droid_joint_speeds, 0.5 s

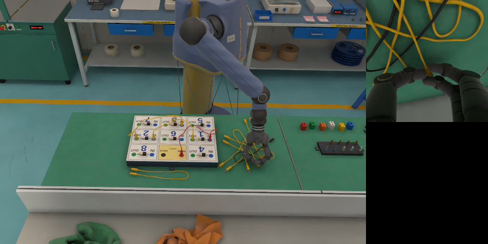R joints -43 131 16 107 -46 -7 105, 782 -602 25, 33 -27 -90, 84 53 15, 0, tips 0 -12 159, 15 12 161, -15 1 157. Torso joints 554. Base. Camera 1166 -1551 1194, -50 53 -68, 71 70 2

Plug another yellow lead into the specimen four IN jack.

[0.00, 0.00, 0.00, 0.00, 0.00, 0.00, 0.00, 1.00, 0.000, 0.003, -0.005, 0.000, -0.004, -0.003, 0.000, -0.003, -0.003, 0.000, 0.000, 0.000, 0.000]
